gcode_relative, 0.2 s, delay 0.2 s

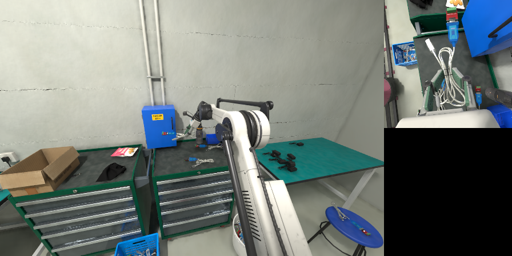R 934 41 1111, 23 48 -85, 97 -9 22, 21. Base. Head -12 23. Camera 72 180 1529, 90 -19 -39, -21 -98 0

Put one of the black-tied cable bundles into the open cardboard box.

G91 G1 X0.0 Y0.0 Z0.0 A0.0 B0.0 C0.0 S0.3
M100 (base) 1.0 61.4 -0.1
